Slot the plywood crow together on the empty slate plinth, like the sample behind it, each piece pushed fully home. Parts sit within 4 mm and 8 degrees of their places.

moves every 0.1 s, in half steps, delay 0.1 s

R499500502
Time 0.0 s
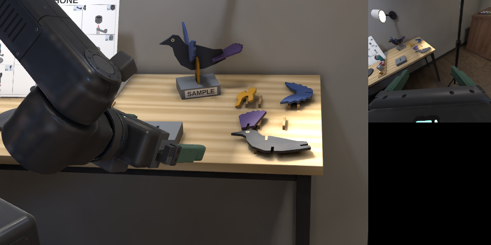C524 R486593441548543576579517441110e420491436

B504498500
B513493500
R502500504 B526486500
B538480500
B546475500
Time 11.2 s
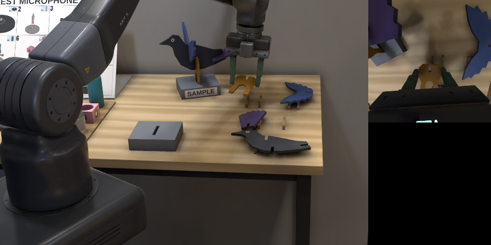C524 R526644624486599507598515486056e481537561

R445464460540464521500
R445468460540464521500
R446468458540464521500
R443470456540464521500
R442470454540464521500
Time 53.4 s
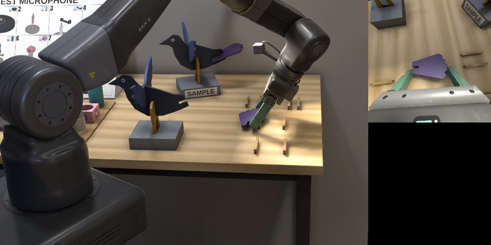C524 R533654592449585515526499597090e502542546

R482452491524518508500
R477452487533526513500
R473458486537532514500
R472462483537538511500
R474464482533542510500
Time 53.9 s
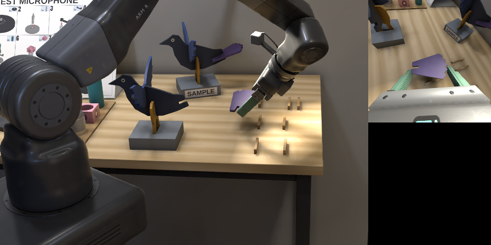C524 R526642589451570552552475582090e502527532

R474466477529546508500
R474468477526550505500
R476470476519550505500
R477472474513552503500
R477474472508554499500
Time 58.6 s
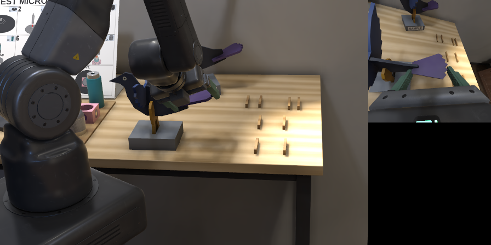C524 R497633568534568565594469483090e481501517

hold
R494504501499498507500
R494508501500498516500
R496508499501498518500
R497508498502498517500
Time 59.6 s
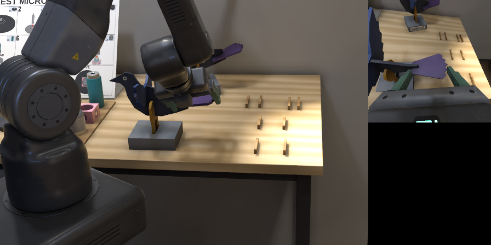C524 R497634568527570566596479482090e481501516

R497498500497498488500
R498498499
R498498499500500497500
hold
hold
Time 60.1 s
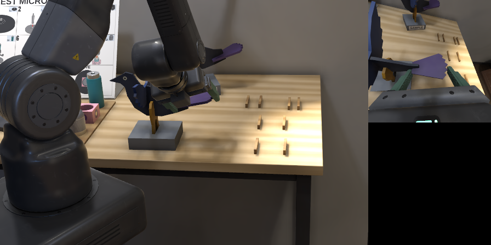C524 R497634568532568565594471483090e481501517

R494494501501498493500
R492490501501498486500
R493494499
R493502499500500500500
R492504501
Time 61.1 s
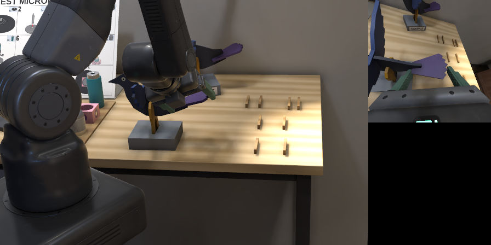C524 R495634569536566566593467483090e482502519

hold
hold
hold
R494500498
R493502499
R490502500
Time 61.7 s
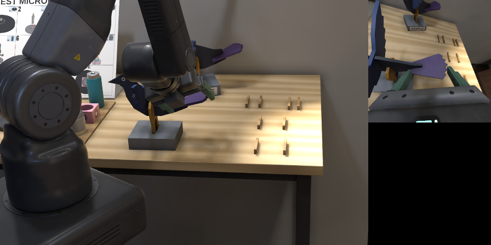C524 R494634569536566566593467483090e482503519

R484504500499500502500
R482506501
R483506502
R489504501
hold
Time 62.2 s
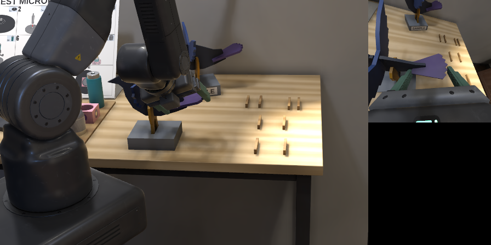C524 R492635569536567565593467482090e482504521

R497500498498498499500
R501498496498498496500
hold
hold
R501498498
R502496497498500499500
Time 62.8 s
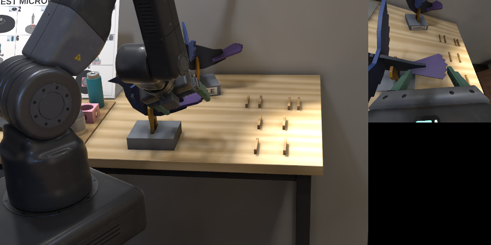C524 R492635569537567565592466483090e482503521

hold
R500496497
hold
hold
hold
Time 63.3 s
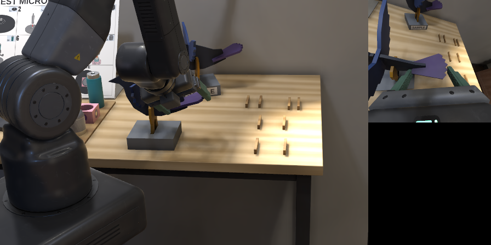C524 R492634569537567564592465483090e481503521

R500498497501500498511
hold
hold
hold
hold
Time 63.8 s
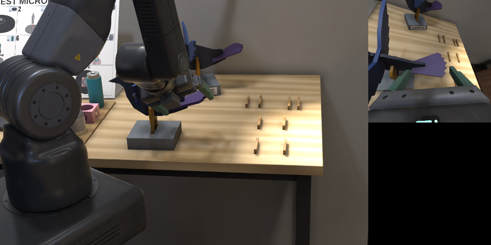C524 R493634569537566565592465483101e482503521

hold
R496494492
R492488481
R486482469
R485478460
R491468450
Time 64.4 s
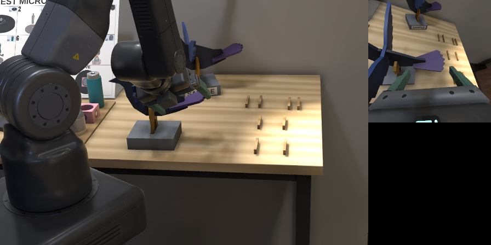C524 R490631562537566565592465483101e480499515

R498460445500502503500
R507458452
R514464465500500500500
R514474478
R511484486498500499500
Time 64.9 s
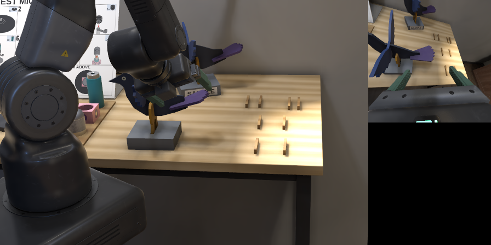C524 R492621551537566565592466482101e466489499

R506492492497500498500
hold
R500498500
hold
hold
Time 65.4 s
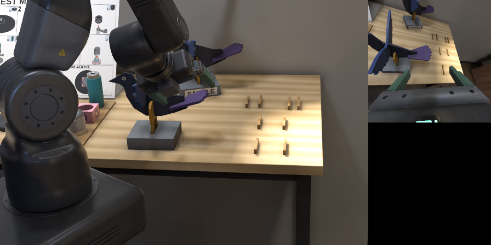C524 R493620550538567564592464483101e463488497

hold
R504492498
R511482496
R519474495
R526468493
R530462491
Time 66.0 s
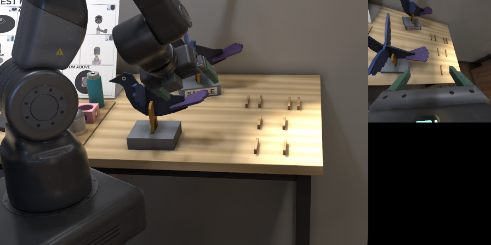C524 R497616549538567564592465483101e455485493

R531458489500500500500
R534454489
R537452488
R536456490
R530462491
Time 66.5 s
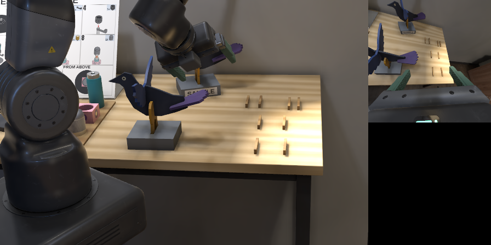C524 R506603546537567565592465483101e441482486

R522472494
R515480497
R508488496
hold
R500498500
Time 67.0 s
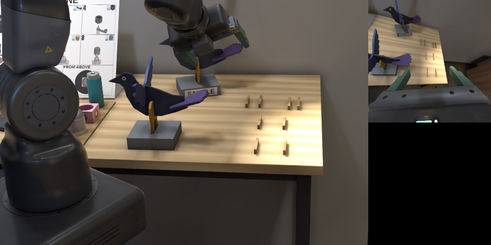C524 R511597545537567564592465483101e438482484

hold
hold
hold
hold
hold
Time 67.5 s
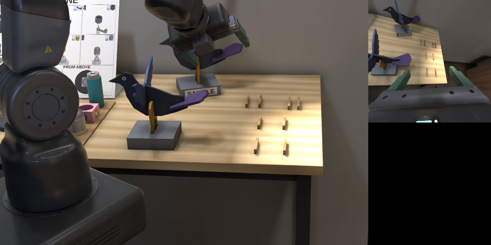C524 R511597545538567564592465483101e438482484

hold
hold
hold
hold
hold
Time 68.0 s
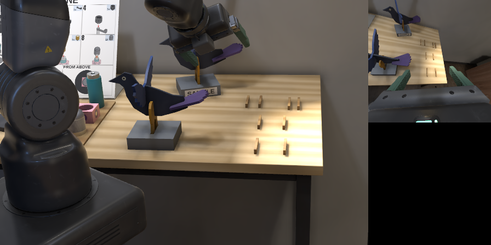C524 R511597545538567564592465483101e438482484

done
